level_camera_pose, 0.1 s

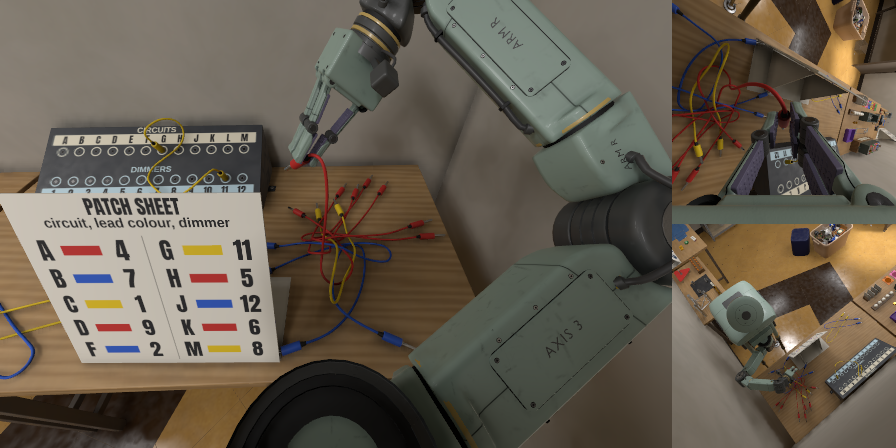R -41 204 338, -56 78 -30, -75 -62 -21, 15. Base. Head -2 47. Camera 1313, 0 73 68, 100 0 0
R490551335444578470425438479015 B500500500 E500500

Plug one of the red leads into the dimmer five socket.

R494538331436568465430429489000
